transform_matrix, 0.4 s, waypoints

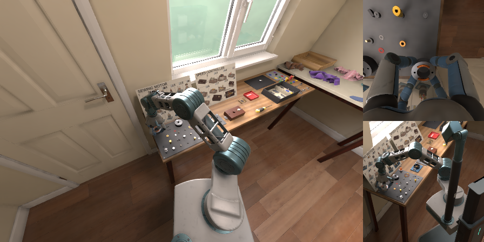R 525 332 796, -1 0 -100, 31 95 -1, 51, tips 0 -34 156, 34 0 157, 0 35 157, -35 0 157. Base. Head -1 50. Camera 17 163 1496, 64 -1 -77, -1 -100 0
matrix: -0.951 0.308 -0.007 0.525 0.308 0.952 -0.003 0.332 0.005 -0.005 -1.000 0.796; gripper: 0.051; thumb: 0.000 -0.034 0.156; index: 0.034 0.000 0.157; middle: 0.000 0.035 0.157; ring: -0.035 0.000 0.157
base: 0.000 0.000 0.000
head: -0.011 0.874

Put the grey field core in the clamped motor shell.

matrix: -0.951 0.308 -0.007 0.527 0.308 0.951 -0.004 0.326 0.005 -0.006 -1.000 0.818; gripper: 0.036; thumb: 0.000 -0.021 0.152; index: 0.012 0.000 0.148; middle: 0.000 0.013 0.148; ring: -0.013 0.000 0.148
